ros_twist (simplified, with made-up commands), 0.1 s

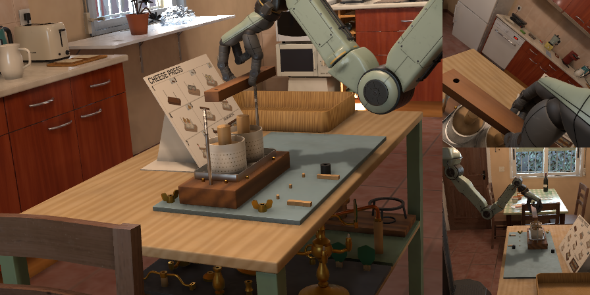R 676 -145 276, 0 -1 -100, 99 -11 0, 30, tips 20 31 148, 31 80 150, 8 80 150, -13 51 67. Base. Camera 87 1520 574, 36 -90 -25, -93 -35 -8

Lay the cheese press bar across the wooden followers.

twist: {linear: {x: 0.058, y: 0.062, z: -0.035}, angular: {x: 0.00, y: 0.00, z: 0.00}}
gripper: {position: 0.015}
thumb: {thumb_x: 0.000, thumb_y: 0.000, thumb_z: 0.000}
index: {index_x: 0.000, index_y: 0.000, index_z: 0.000}
middle: {middle_x: 0.000, middle_y: 0.000, middle_z: 0.000}
ring: {ring_x: 0.000, ring_y: 0.000, ring_z: 0.000}
cmd_vel: {linear: {x: 0.000, y: 0.000}, angular: {z: 0.00}}
